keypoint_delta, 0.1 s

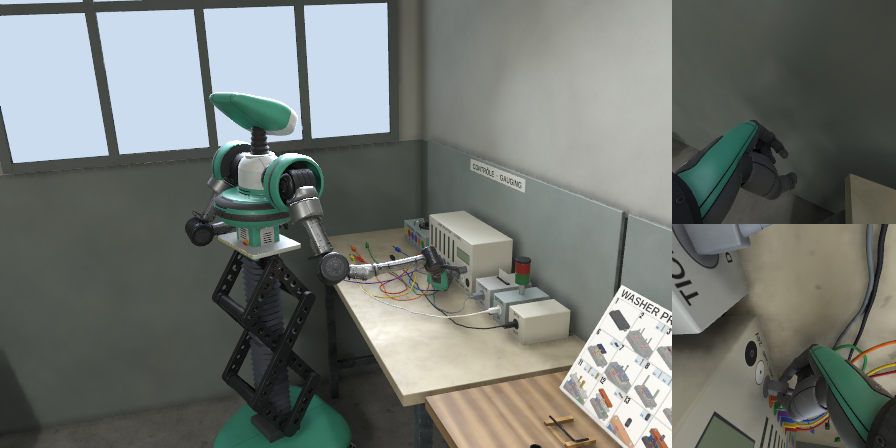R 375 794 1864, 51 11 85, -16 99 -3, 2, tips 9 36 123, 15 61 125, 7 45 62, -10 43 55, -22 42 51. L -274 749 2386, 38 81 46, 78 -2 -62, 13, tips 15 -27 125, 15 -66 125, 6 -43 74, -10 -40 66, -22 -39 60. Base. Camera 850, -1 30 95, 100 5 0

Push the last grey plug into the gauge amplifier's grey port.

R501504502497498500501489500t510535483i508463480m500500500r500500500l500500500 L501500501503501496496501502t500500500i500500500m500500500r500500500l500500500 B500500500
